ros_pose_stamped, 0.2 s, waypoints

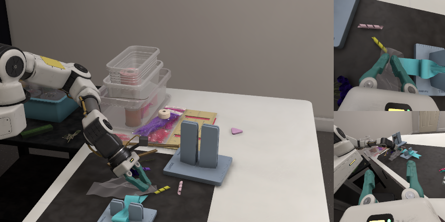R 423 -63 223, -18 98 -11, 98 18 -6, 72. L 404 434 31, 57 41 -71, 58 -81 0, 1. Camera 1303 -57 749, -76 48 -43, 53 85 0
right_pose: {position: {x: 0.4225, y: -0.0633, z: 0.2226}, orientation: {x: -0.491, y: -0.558, z: -0.411, w: 0.527}}
right_gripper: {position: 0.0720}
left_pose: {position: {x: 0.4036, y: 0.4343, z: 0.0310}, orientation: {x: -0.880, y: -0.282, z: -0.363, w: 0.117}}
left_gripper: {position: 0.0015}

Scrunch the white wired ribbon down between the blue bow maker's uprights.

right_pose: {position: {x: 0.4224, y: -0.0633, z: 0.2226}, orientation: {x: -0.491, y: -0.558, z: -0.412, w: 0.527}}
left_pose: {position: {x: 0.4041, y: 0.4340, z: 0.0579}, orientation: {x: -0.881, y: -0.282, z: -0.363, w: 0.117}}
left_gripper: {position: 0.0000}
